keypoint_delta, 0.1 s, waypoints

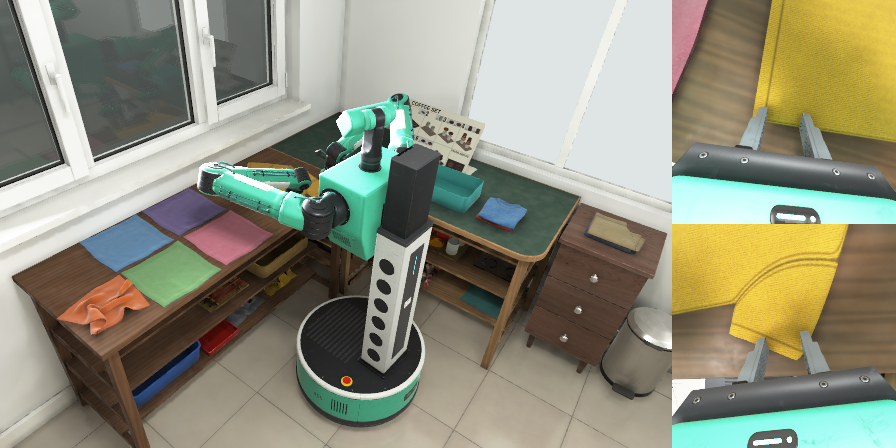R 7 1182 1863, -23 97 13, 50 0 86, 42. L -172 1182 1683, -41 88 23, 50 0 87, 41. Base. Camera 1963, 3 60 80, 100 -5 0

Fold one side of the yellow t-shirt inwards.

R501502500499500499500500498 L499502500502500500502501500 B500500501
